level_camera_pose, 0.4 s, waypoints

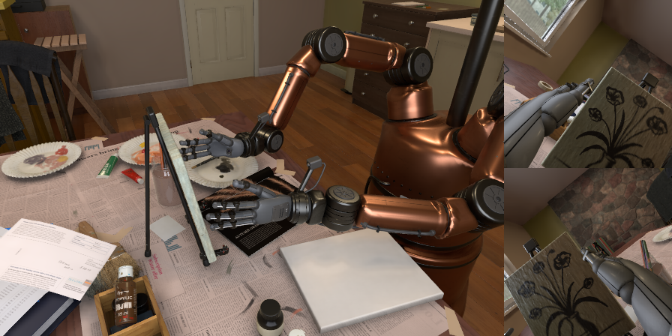R -97 393 691, -16 -6 -98, -98 -13 17, 33, tips 57 73 73, 27 115 88, 5 124 92, -18 116 87. L -45 391 548, -87 -5 49, 48 16 86, 33, tips 56 -75 72, 28 -118 84, 4 -123 92, -19 -118 86. Camera 1315, -1 52 85, 100 1 0
R476598423484494402402487517033t500500500i500500500m500500500r500500500 L489598387413495549548516586033t500500500i500500500m500500500r500500500

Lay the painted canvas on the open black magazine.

R472599419484494401402488517020t494504498i499495503m500492506r502484512 L483599388413495549548515586019t499499500i499510509m500508506r501505504
